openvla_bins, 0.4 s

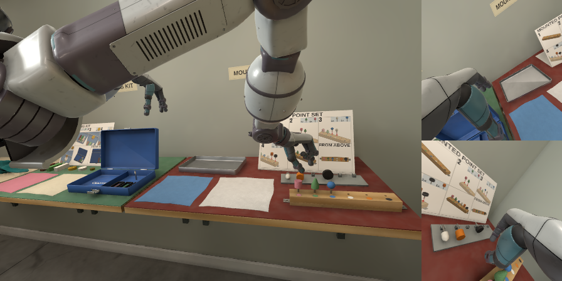R 352 90 838, 41 87 28, 82 -49 29, 14, tips 21 34 153, 23 83 155, 8 54 93. L -248 -137 1022, 10 97 21, -32 23 -92, 119, tips 22 14 152, 30 -130 154, 6 -130 154. Base. Camera 412, -9 -97 -21

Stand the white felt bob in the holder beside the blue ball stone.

113 136 160 206 169 175 31 128 128 128 128 128 128 128 128 128 128 128 128 128 128 128 255 128 128 128 128 128 128 128 128 128 128 128 128
